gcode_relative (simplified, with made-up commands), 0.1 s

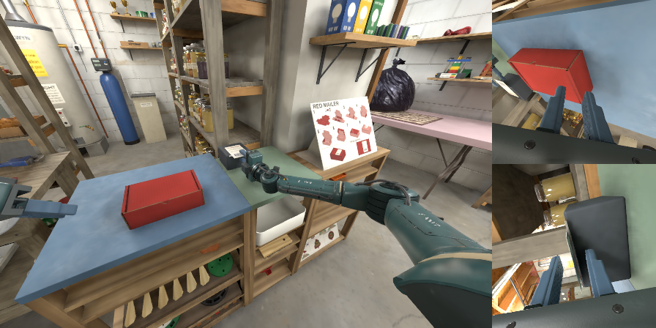R 702 -226 76, 99 13 -1, -1 1 -100, 30. L 466 242 149, 46 -48 -75, 36 87 -33, 22. Base. Camera 114 -30 405, 81 -29 -51, -34 -94 0

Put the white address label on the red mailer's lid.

T1 G91 G1 X0.0 Y0.0 Z0.0 A0.0 B0.0 C0.0 S0.0
T2 G91 G1 X0.0 Y0.0 Z0.0 A0.0 B0.0 C0.0 S0.5
